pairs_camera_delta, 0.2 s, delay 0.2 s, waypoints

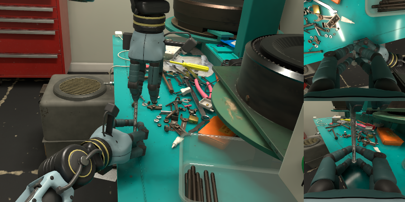R -38 70 645, 44 -18 88, 88 27 -38, 0, tips 19 -9 130, 19 8 129, -19 12 131, -19 -13 131. L -13 -16 596, -5 88 46, -18 45 -88, 0, tips 19 5 131, 19 -8 131, -19 -11 131, -19 10 131. Camera 398, 6 -88 -47

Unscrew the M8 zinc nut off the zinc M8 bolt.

R: position x=+0 y=+0 z=-1 rotation rx=-0.4 ry=+4.2 rz=+2.2 grip=-1 thumb thumb_x=+0 thumb_y=+5 thumb_z=-2 index index_x=+0 index_y=-9 index_z=-4 middle middle_x=+0 middle_y=-15 middle_z=-7 ring ring_x=+0 ring_y=+16 ring_z=-7 | L: position x=-6 y=-9 z=+16 rotation rx=+3.5 ry=-54.5 rz=-28.7 grip=+1 thumb thumb_x=+0 thumb_y=-1 thumb_z=-1 index index_x=+0 index_y=+4 index_z=-2 middle middle_x=+0 middle_y=+6 middle_z=-2 ring ring_x=+0 ring_y=-5 ring_z=-2
